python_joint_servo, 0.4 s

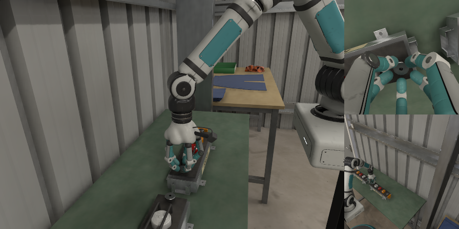R joints -26 27 110 -1 43 8, 512 215 84, 1 -1 -100, 95 31 0, 29, tips 0 -23 147, 21 -7 146, 13 18 147, -13 18 147, -22 -7 147. Torso joints 692. Base. Camera 338 824 490, 29 -89 -35, -95 -30 -4
arm.servo_j([-0.446, 0.468, 1.925, -0.010, 0.743, 0.135])
arm.gripper.move(0.029)
arm.move_thumb(0.000, -0.023, 0.147)
arm.move_index(0.021, -0.007, 0.146)
arm.move_middle(0.013, 0.018, 0.147)
arm.move_ring(-0.013, 0.018, 0.147)
arm.move_little(-0.022, -0.007, 0.147)
torso.move(0.692)
base.move(0.000, 0.000, 0.000)

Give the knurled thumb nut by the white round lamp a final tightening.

arm.servo_j([-0.441, 0.483, 1.923, 0.007, 0.733, 0.108])
arm.move_index(0.022, -0.007, 0.146)
arm.move_middle(0.014, 0.018, 0.147)
